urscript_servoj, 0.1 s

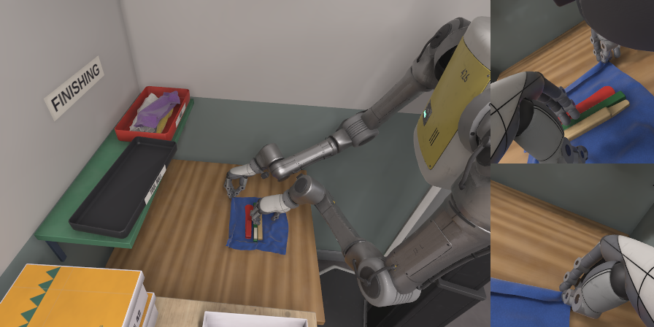R joints 19 15 -45 70 2 -31 52, 631 -76 30, 7 27 -96, 99 13 11, 0, tips 18 49 132, 27 59 136, 6 54 133, -12 52 131. L joints 6 5 -58 84 -31 -71 88, 473 -4 44, 7 -9 -99, -95 -31 -4, 39, tips 14 -23 134, 25 -78 135, 7 -78 136, -12 -79 132. Torso joints 938. Base. Camera 363 647 885, 22 -71 -66, -94 -33 4
servoj([0.3310, 0.2640, -0.7880, 1.2212, 0.0418, -0.5448, 0.9117]) # right
rq_move(255) # right
set_thumb([0.018, 0.049, 0.132]) # right
set_index([0.027, 0.059, 0.136]) # right
set_middle([0.006, 0.054, 0.133]) # right
set_ring([-0.012, 0.052, 0.131]) # right
servoj([0.1101, 0.0934, -1.0092, 1.4619, -0.5399, -1.2347, 1.5291]) # left
rq_move(159) # left
set_thumb([0.014, -0.023, 0.134]) # left
set_index([0.025, -0.078, 0.135]) # left
set_middle([0.007, -0.078, 0.136]) # left
set_ring([-0.012, -0.079, 0.132]) # left
set_torso([0.938])
set_base([0.000, 0.000, 0.0000])

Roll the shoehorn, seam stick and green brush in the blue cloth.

set_thumb([0.019, 0.063, 0.126]) # right
set_index([0.023, 0.045, 0.131]) # right
set_middle([0.006, 0.053, 0.132]) # right
set_ring([-0.012, 0.052, 0.132]) # right
servoj([0.1149, 0.0889, -1.0070, 1.4562, -0.5315, -1.2410, 1.5213]) # left
rq_move(158) # left
set_base([0.000, 0.000, 0.0001])
